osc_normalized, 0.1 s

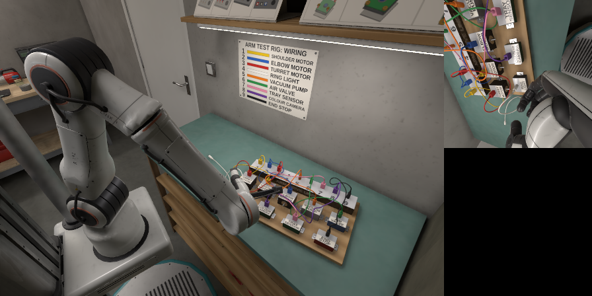R 468 -51 166, 43 90 -6, 5 -8 -100, 9, tips 24 45 154, 25 89 157, 9 62 105, -14 57 94, -30 56 85. Base. Camera 162 -526 731, 39 70 -60, 85 -53 -7

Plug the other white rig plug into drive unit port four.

[-0.008, -0.003, 0.005, -0.096, -0.111, 0.116, 0.87, 0.000, 0.000, 0.000, 0.000, 0.000, 0.000, 0.000, 0.000, 0.000, 0.000, 0.000, 0.000, 0.000, 0.000, 0.000, 0.000, 0.000, 0.000]
